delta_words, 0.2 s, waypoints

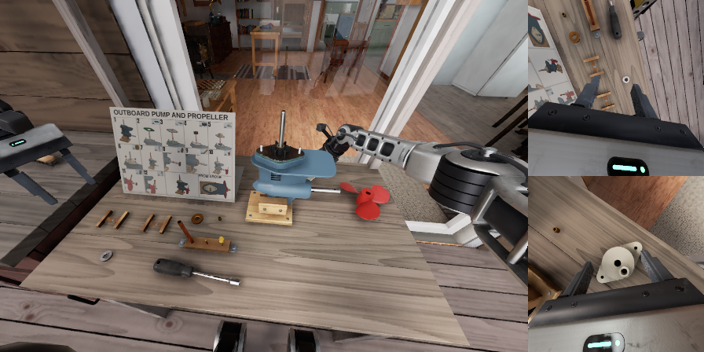R 184 462 528, -33 87 37, 75 0 67, 84. L -407 279 243, 28 94 -20, -58 0 -82, 56. Base. Head 5 45. Camera 511, 0 71 71, 100 0 0

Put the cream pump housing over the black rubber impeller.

R down 22 away 1 cw 1 B500500500
